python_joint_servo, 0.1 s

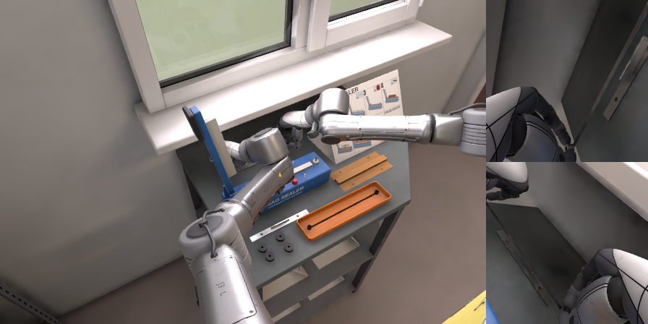R joints 39 44 -54 88 37 -45 34, 731 -241 780, 6 3 -100, 93 35 6, 0, tips 18 38 122, 19 62 123, 7 47 72, -11 44 65. L joints 58 3 -75 52 7 -82 59, 745 6 781, 10 57 -82, -99 8 -7, 1, tips 18 -38 122, 19 -63 123, 7 -48 73, -11 -45 65. Torso joints 731. Base. Camera 152 238 1506, 60 -32 -73, -52 -85 -5
right.servo_j([0.689, 0.776, -0.939, 1.529, 0.649, -0.786, 0.585])
right.gripper.move(0.000)
right.move_thumb(0.018, 0.038, 0.122)
right.move_index(0.019, 0.062, 0.123)
right.move_middle(0.007, 0.047, 0.072)
right.move_ring(-0.011, 0.044, 0.065)
left.servo_j([1.015, 0.045, -1.300, 0.911, 0.115, -1.423, 1.031])
left.gripper.move(0.001)
left.move_thumb(0.018, -0.038, 0.122)
left.move_index(0.019, -0.063, 0.123)
left.move_middle(0.007, -0.048, 0.073)
left.move_ring(-0.011, -0.045, 0.065)
torso.move(0.731)
base.move(0.000, 0.000, 0.000)

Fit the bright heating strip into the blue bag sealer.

right.servo_j([0.685, 0.778, -0.936, 1.530, 0.649, -0.778, 0.585])
right.move_thumb(0.018, 0.041, 0.121)
right.move_index(0.019, 0.058, 0.122)
right.move_middle(0.007, 0.047, 0.073)
left.servo_j([1.015, 0.044, -1.301, 0.909, 0.115, -1.423, 1.032])
left.gripper.move(0.000)
left.move_thumb(0.018, -0.040, 0.121)
left.move_index(0.019, -0.060, 0.122)
left.move_middle(0.007, -0.047, 0.073)
